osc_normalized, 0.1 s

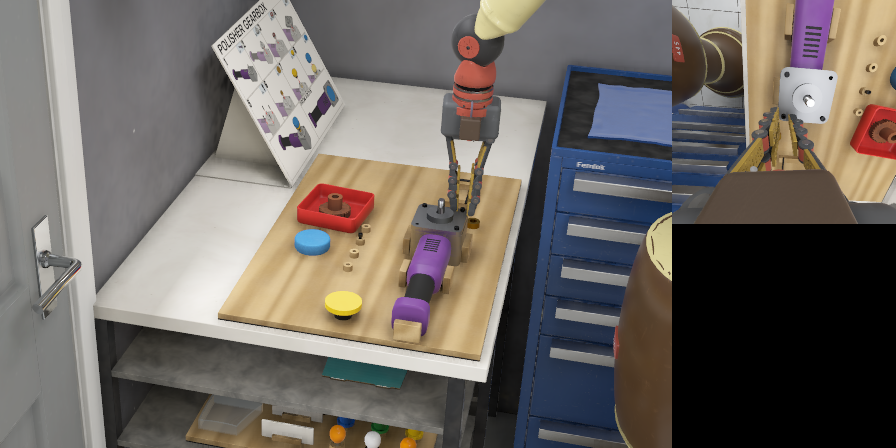R 470 -125 95, 0 0 -100, 100 6 0, 15. Base. Camera 385 1549 943, 15 -87 -48, -98 -19 2

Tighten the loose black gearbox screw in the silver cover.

[0.006, 0.005, 0.000, -0.001, 0.004, 0.335, 0.78, 0.000, 0.000, 0.000]
